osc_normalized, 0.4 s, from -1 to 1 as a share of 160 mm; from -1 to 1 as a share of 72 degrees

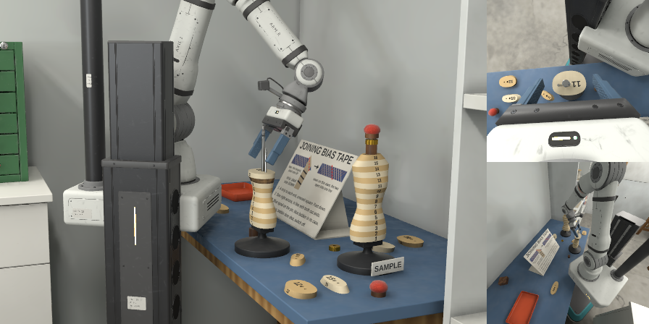R -83 -278 234, -29 45 -85, 84 54 0, 97. Base. Camera -1707 -550 495, 97 19 -17, 19 -98 1

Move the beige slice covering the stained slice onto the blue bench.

[0.004, -0.002, -0.087, 0.000, 0.000, 0.000, -0.77, 0.000, 0.000, 0.000]
